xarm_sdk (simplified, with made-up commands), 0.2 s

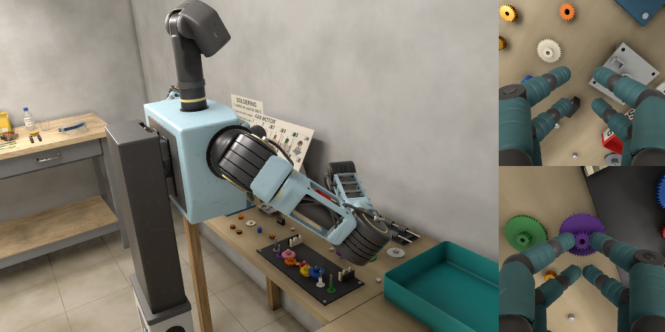R 412 -93 60, 1 0 -100, -96 29 -1, 12, tips 19 -13 131, 19 14 131, -19 8 129, -19 -8 129. L 338 277 91, 0 0 -100, 76 65 0, 20, tips 18 18 131, 19 -18 131, -19 -18 131, -19 18 131. Base. Camera -249 -930 727, 39 85 -36, 89 -45 -8
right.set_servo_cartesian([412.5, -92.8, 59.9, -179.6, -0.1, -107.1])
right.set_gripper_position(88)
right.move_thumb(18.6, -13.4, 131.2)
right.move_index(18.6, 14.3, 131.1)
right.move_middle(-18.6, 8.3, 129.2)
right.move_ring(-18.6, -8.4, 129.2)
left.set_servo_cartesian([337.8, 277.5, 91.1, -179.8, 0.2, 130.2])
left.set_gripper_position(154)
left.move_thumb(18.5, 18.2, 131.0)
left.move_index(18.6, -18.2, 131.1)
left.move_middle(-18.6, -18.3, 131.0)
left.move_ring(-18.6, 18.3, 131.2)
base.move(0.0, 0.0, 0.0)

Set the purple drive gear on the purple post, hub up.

right.set_servo_cartesian([375.5, -59.3, 64.6, -180.0, 0.0, -94.7])
right.set_gripper_position(0)
right.move_thumb(18.6, -11.5, 130.2)
right.move_index(18.6, 10.6, 130.1)
right.move_middle(-18.6, 10.5, 130.2)
right.move_ring(-18.6, -10.6, 130.2)
left.set_servo_cartesian([337.7, 277.4, 91.2, -179.8, 0.2, 130.2])
left.set_gripper_position(156)
left.move_thumb(18.5, 18.1, 131.0)
left.move_index(18.6, -18.3, 131.1)
left.move_middle(-18.6, -18.0, 130.6)
left.move_ring(-18.6, 18.0, 130.8)
base.move(0.0, 0.1, 0.0)
